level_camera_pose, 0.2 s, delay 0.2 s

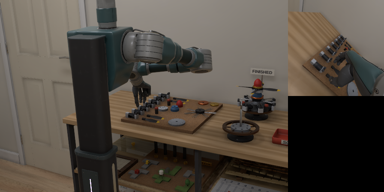R -48 588 1751, 1 100 -1, 36 1 93, 47, tips 15 16 124, 24 78 126, 6 78 125, -10 40 66, -22 39 60. Base. Camera 695, -1 30 95, 100 5 0
R488647688501600499536501593047t500500500i500500500m500500500r500500500l500500500 B500500500

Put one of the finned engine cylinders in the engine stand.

R475656694502600499550500587045i500499500m500499500l501500500
